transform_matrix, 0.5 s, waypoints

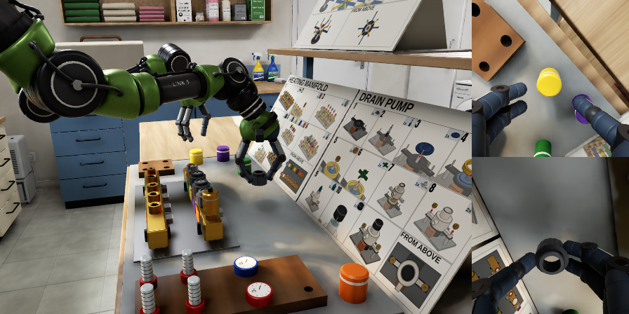R 657 42 73, 0 0 -100, -98 22 0, 29, tips 0 -23 145, 12 23 146, -12 23 146. L 554 359 107, 0 0 -100, 76 65 0, 54, tips 0 36 145, 12 -35 146, -12 -35 146. Base. Camera 404 -755 377, 23 93 -30, 97 -25 -2
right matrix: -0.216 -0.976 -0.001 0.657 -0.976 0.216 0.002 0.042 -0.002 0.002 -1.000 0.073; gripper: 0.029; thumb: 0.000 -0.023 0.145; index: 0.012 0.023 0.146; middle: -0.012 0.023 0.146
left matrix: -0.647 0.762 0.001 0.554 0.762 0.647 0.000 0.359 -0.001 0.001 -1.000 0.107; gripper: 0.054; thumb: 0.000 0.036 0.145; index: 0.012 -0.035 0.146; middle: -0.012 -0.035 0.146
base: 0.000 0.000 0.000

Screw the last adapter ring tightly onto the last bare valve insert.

right matrix: 0.228 -0.973 -0.028 0.547 -0.974 -0.228 -0.009 0.082 0.003 0.030 -1.000 0.126; gripper: 0.014; thumb: 0.000 -0.013 0.142; index: 0.012 0.014 0.144; middle: -0.012 0.014 0.143
left matrix: -0.646 0.763 0.002 0.553 0.763 0.646 0.000 0.359 -0.001 0.002 -1.000 0.108; thumb: 0.000 0.035 0.145
base: 0.000 0.000 0.001
